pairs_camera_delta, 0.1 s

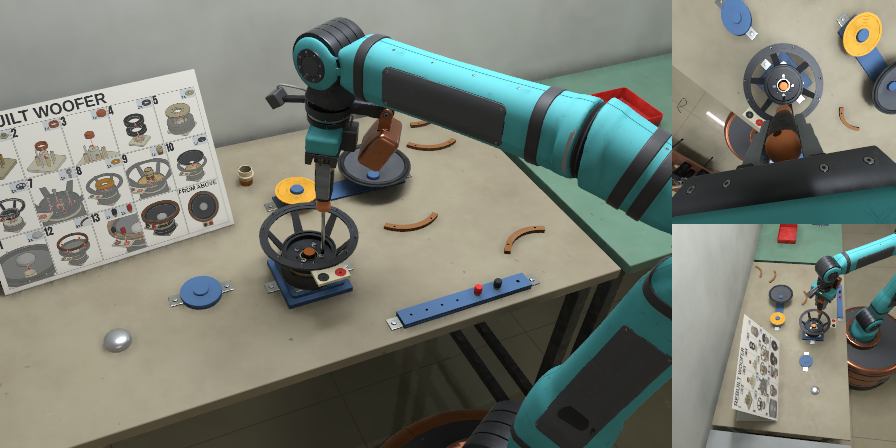R -17 -64 1100, -5 75 66, 17 -64 75, 33. Camera 901, 3 -75 -66

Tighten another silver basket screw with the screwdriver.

position x=-1 y=-1 z=+1 rotation rx=+0.8 ry=-22.7 rz=-20.0 grip=-10
